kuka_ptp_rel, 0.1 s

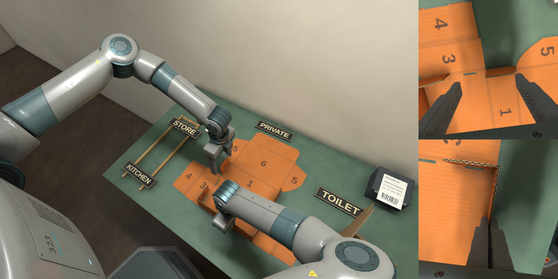R joints 86 32 -123 118 68 -61 -6, 466 -152 52, 0 0 -100, -99 -16 0, 2. L joints 93 12 -121 89 94 -60 -6, 605 24 107, -1 0 -100, 99 16 -1, 90. Torso joints 815. Base. Camera 287 -339 946, 35 46 -81, 71 -70 -9

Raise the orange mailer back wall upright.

R: PTP_REL {A1 0.05, A2 0.02, A3 0.01, A4 0.07, A5 0.02, A6 -0.03, A7 0.03}
R: GRIP(0.0)
L: PTP_REL {A1 -1.13, A2 -0.30, A3 -0.16, A4 -1.10, A5 -0.58, A6 0.45, A7 -0.36}
